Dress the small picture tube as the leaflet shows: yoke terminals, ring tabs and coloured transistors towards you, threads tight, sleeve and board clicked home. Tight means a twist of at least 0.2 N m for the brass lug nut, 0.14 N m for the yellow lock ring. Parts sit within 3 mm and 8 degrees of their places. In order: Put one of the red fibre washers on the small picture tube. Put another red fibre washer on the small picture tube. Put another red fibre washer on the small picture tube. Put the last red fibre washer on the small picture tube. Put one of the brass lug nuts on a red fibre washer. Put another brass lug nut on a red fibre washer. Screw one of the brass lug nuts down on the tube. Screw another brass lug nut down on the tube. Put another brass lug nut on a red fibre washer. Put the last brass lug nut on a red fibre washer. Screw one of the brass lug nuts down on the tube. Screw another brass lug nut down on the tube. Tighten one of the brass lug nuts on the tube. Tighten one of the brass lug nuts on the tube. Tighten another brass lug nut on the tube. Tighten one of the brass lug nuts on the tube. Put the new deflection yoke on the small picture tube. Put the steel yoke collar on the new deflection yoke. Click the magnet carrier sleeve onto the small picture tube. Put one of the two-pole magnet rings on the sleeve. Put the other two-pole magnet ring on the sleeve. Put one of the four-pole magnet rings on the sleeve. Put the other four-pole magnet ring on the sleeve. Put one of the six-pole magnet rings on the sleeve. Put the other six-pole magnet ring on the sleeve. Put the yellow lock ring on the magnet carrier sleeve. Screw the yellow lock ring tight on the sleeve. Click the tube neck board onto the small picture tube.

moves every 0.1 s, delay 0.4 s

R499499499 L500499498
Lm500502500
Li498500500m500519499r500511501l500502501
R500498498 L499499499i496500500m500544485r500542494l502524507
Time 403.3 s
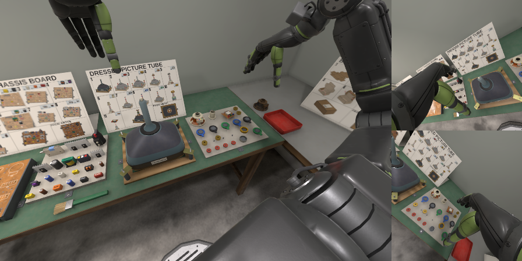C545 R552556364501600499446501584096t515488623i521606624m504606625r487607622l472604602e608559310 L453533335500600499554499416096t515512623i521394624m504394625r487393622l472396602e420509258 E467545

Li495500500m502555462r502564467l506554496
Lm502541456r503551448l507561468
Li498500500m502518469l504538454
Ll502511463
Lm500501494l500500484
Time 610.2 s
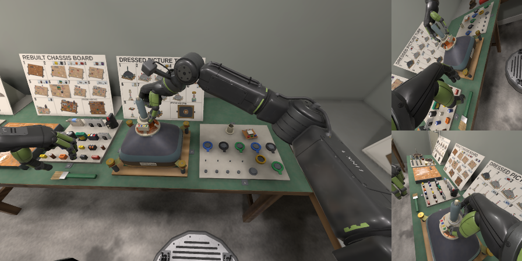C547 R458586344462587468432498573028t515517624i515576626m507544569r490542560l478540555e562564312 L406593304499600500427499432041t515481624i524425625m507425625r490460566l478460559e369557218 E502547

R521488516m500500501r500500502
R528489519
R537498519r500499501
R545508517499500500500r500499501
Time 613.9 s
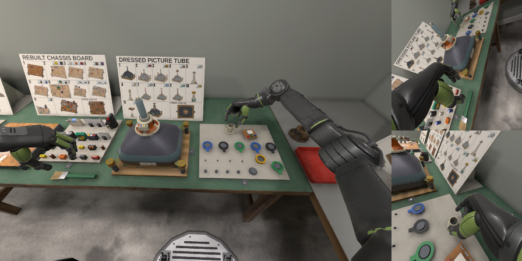C547 R542623371464587466432500573028t515517624i515577626m506543574r490540566l479539559e594581299 L406593304499600500427499432041t515481624i524425625m507425625r490460566l478460559e369557218 E502547

R501502499t500505500i500494500
R501501499
Ri500494499
R501500500t500504500i500494499
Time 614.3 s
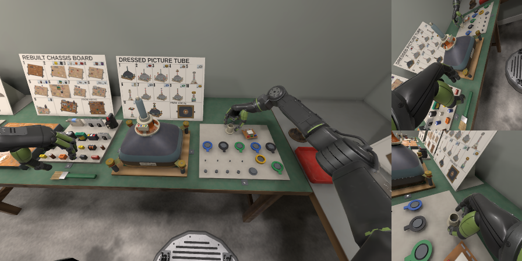C547 R542627371464587466432500573028t515517624i515577626m506543574r490540566l479539559e593582298 L406593304499600500427499432041t515481624i524425625m507425625r490460566l478460559e369557218 E502547

Ri500495500
Rt500503500
Rt500504500i500496500
Ri500495500
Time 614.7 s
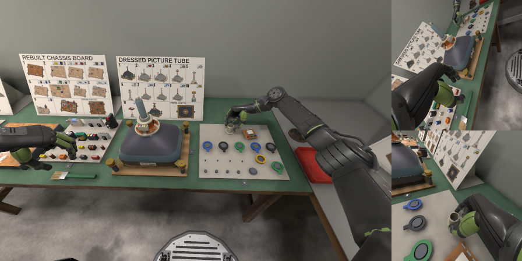C547 R542628371464587466432500573021t515522624i515571625m506543574r490540566l479539559e593583298 L406593304499600500427499432041t515481624i524425625m507425625r490460566l478460559e369557218 E502547

Rt499504500i500495500
Rt500504499i500496499r500500499
Rt500508498i501492497m500500497r500500497l500501498
R500498499t501513497i502488496l501500497
R500491499m500500497r500500497l501501497
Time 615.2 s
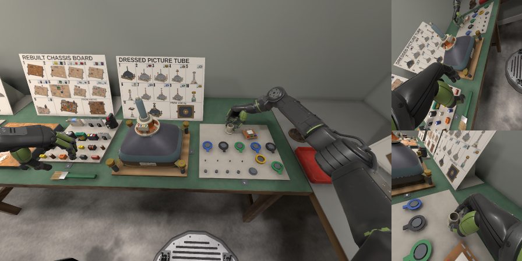C547 R542628371464587466432500573015t516525624i515566626m506543574r490540566l479539559e593583298 L406593304499600500427499432041t515481624i524425625m507425625r490460566l478460559e369557218 E502547

R501481499t501514497i501488497m500500497r500500497l501501498
R500470498i501487496m500500497r500500497l501501498
R496463497m500500497r500500497l500500498
R488457495t501514496i502486496m500500497r500500497l500500498e506481503
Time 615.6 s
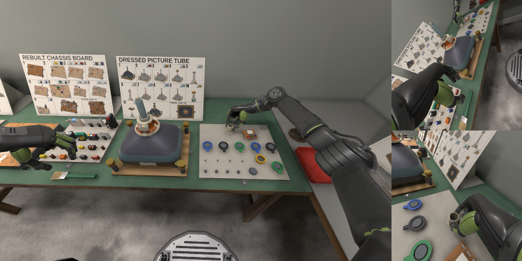C547 R542627371464587466432500573013t515526624i516564625m506544572r490540563l479539557e593583298 L406593304499600500427499432041t515481624i524425625m507425625r490460566l478460559e369557218 E502547

R480454493m500500497l500500498
R471455491m500500497r500501497l500501498
R465459489m500500497l500501498
R462461489
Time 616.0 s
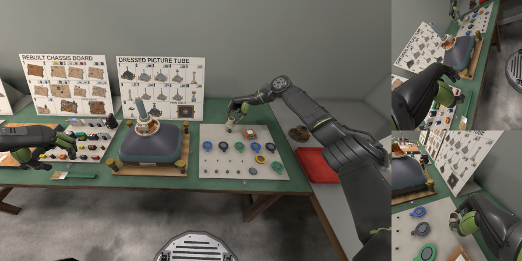C547 R539612370464587467432500573012t515527624i515564625m506544568r490540560l479540554e596577299 L406593304499600500427499432041t515481624i524425625m507425625r490460566l478460559e369557218 E502547

R462461489
R462461488m500501499r499501499l500501499
R462461488e484479511
R462461488e483477510
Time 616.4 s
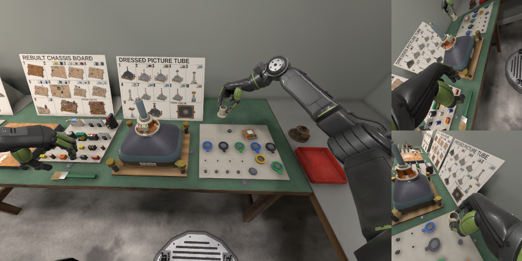C547 R527596367464587467432500573012t515527624i515564625m506544564r490541557l479541552e595572300 L406593304499600500427499432041t515481624i524425625m507425625r490460566l478460559e369557218 E502547

R462462488
R462463488
R461464488
R458468488
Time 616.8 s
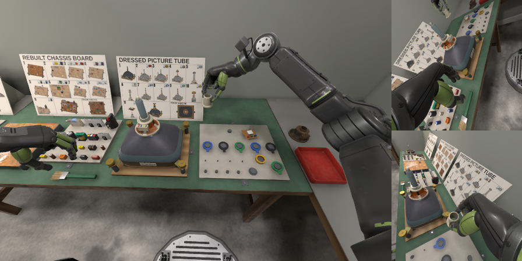C547 R510579362464587466432500573013t515527624i515565625m506545563r490542556l478542551e589564305 L406593304499600500427499432041t515481624i524425625m507425625r490460566l478460559e369557218 E502547

R455473487
R454481486e469482505
R457488487
R464494489
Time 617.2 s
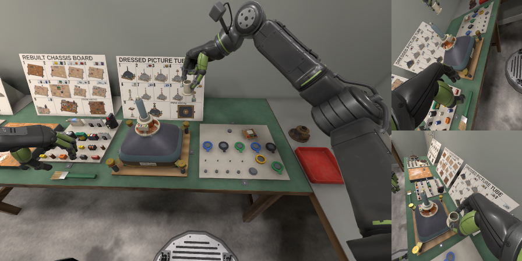C547 R493563358464587467432500573013t515527624i515565625m506545563r490542556l478542551e579554309 L406593304499600500427499432041t515481624i524425625m507425625r490460566l478460559e369557218 E502547

R472497491500500501500
R481499493
R488499496
R493499497500500500500
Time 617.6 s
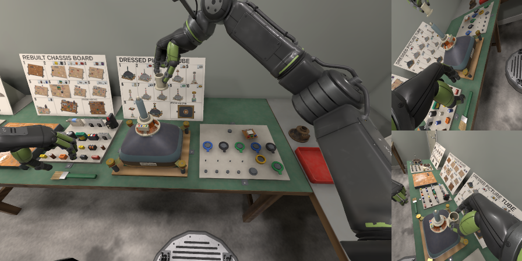C547 R473557353464587467432500573013t515527624i515565625m506545563r490542556l478542551e566547311 L406593304499600500427499432041t515481624i524425625m507425625r490460566l478460559e369557218 E502547

R496499498
hold
R501499499
hold
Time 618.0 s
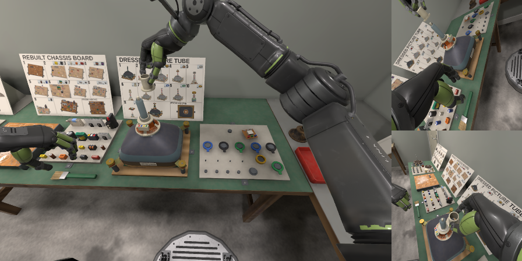C547 R465556350463587466432500573013t515527624i515565625m506545563r490542556l478542551e559546312 L406593304499600500427499432041t515481624i524425625m507425625r490460566l478460559e369557218 E502547

hold
hold
R496499493
R491500488
R488503486499500501500
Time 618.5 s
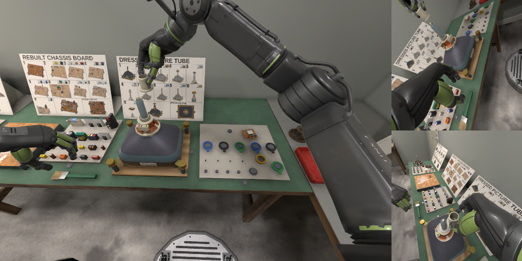C547 R464557350464587466432500573013t515527624i515565625m506545563r490542556l478542551e558546312 L406593304499600500427499432041t515481624i524425625m507425625r490460566l478460559e369557218 E502547

R489506487
R493510491
R498513495
R501515498e503505501
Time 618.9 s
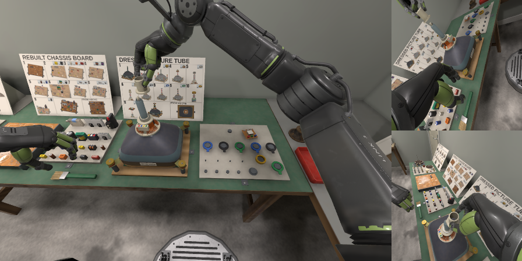C547 R461557347463587466432500573013t515527624i515565625m506545563r490542556l478542551e558546312 L406593304499600500427499432041t515481624i524425625m507425625r490460566l478460559e369557218 E502547

R501516499
R501520500
R501525500
R501524499
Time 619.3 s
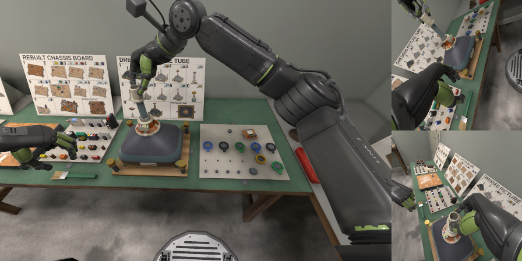C547 R459562344463586465432500573013t515527624i515565625m506545563r490542556l478542551e557549312 L406593304499600500427499432041t515481624i524425625m507425625r490460566l478460559e369557218 E502547

R501519500
R501513500
R501508499
hold
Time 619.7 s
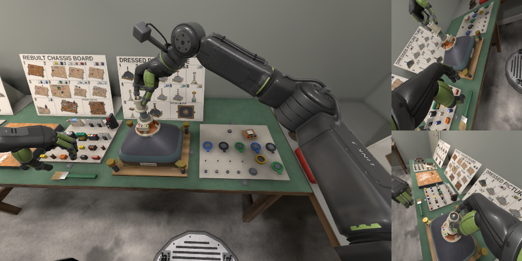C547 R458572344463586465432500573013t515527624i515564625m506545563r490542556l478542551e559554313 L406593304499600500427499432041t515481624i524425625m507425625r490460566l478460559e369557218 E502547

hold
hold
hold
R501499500
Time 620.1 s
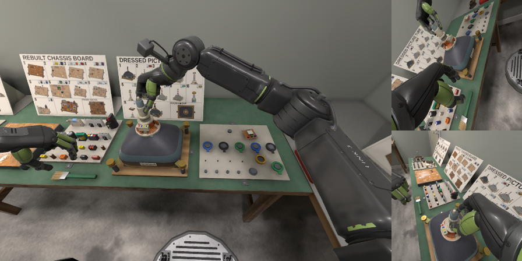C547 R458578344463586465432500573013t515527624i515564625m506545563r490542556l478542551e560558313 L406593304499600500427499432041t515481624i524425625m507425625r490460566l478460559e369557218 E502547

R501501500
R501503499
R501504499
R501504500
R501504500
